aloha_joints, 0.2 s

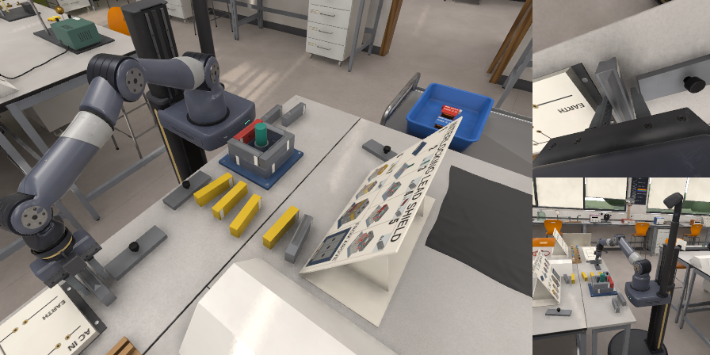R joints 71 72 30 13 74 106, 324 -623 22, 22 1 -98, 0 100 1, 35. Torso joints 559. Base. Camera 820 -595 644, -44 54 -72, 79 61 -3
[1.239, 1.262, 0.529, 0.220, 1.289, 1.852, 0.32, 0.559, 0.000, 0.000, 0.000]

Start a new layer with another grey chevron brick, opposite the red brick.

[1.239, 1.261, 0.532, 0.219, 1.286, 1.860, 0.00, 0.559, 0.000, 0.000, 0.000]
